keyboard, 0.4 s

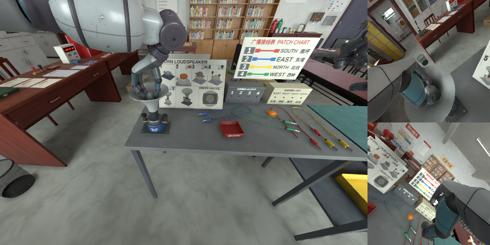R 461 129 348, 19 91 38, 1 -39 92, 40, tips 22 17 145, 22 99 147, 9 54 93. L -150 260 495, 0 100 -1, 98 0 -19, 30, tips 22 -32 153, 29 -83 155, 5 -82 154. Base. Camera 1273, 0 66 75, 100 0 0

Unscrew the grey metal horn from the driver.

L> d2 r2 s1 e41 z8 thumb 0 4 0 index 0 -4 0 middle 0 -3 0
